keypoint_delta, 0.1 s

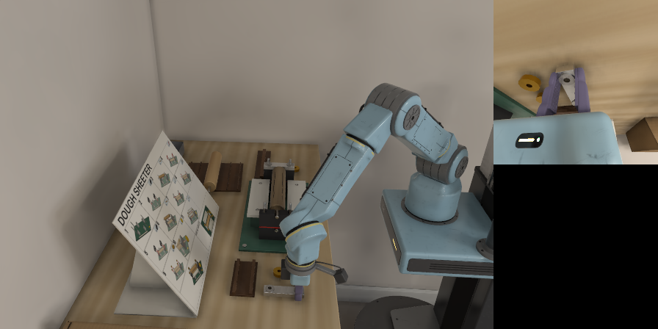R 115 770 721, 0 100 1, -8 1 -100, 23. Base. Camera 783, 0 50 87, 100 1 0

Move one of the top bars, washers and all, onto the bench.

R500500500501500511499500489
